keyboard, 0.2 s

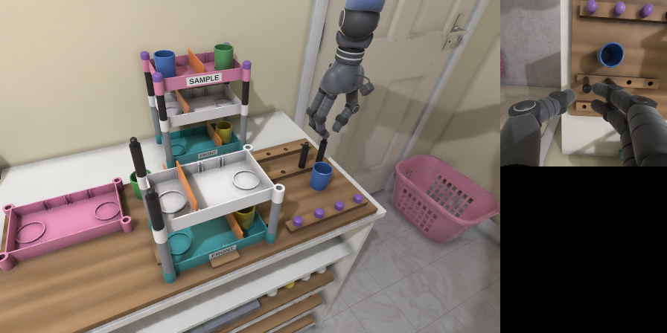R 236 427 664, 1 100 0, -90 0 -44, 25, tips 0 -24 177, 15 23 178, -15 23 179. Base. Camera 577, 4 66 75, 100 -6 0

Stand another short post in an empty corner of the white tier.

> f3
